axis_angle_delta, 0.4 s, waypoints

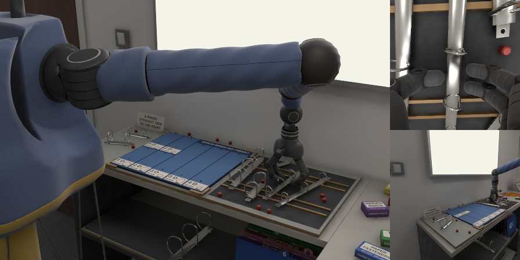R 694 -537 802, 0 0 -100, 10 99 0, 31, tips 0 -28 158, 15 26 160, -15 26 160. Base. Camera -735 -1113 1599, 77 52 -36, 56 -83 -1

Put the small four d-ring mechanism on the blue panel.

position: 0.0 -0.1 -0.2; rotation: 0.12 -0.98 0.12 0.1; gripper: 2.9; thumb: 0.0 0.2 0.0; index: 0.0 -0.2 0.0; middle: 0.0 -0.2 0.0
base: 0.0 0.0 0.0
